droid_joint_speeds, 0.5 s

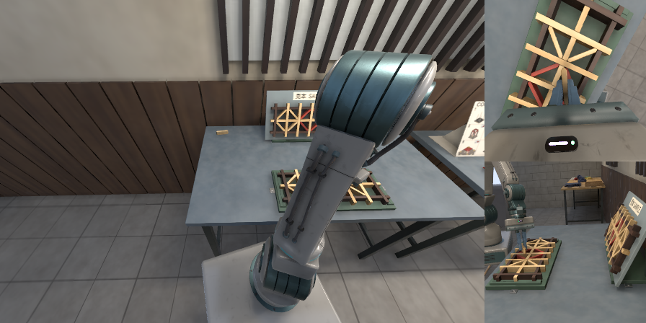R joints 32 12 -29 127 -2 29 19, 263 -371 78, 2 -26 -96, -97 -24 4, 9. Torso joints 451. Base. Camera 0 127 622, 66 -19 -73, -28 -96 0

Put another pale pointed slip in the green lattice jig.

[0.79, 0.30, 0.33, -0.49, 0.54, 0.18, -1.23, 1.00, 0.000, 0.000, 0.000, 0.000]
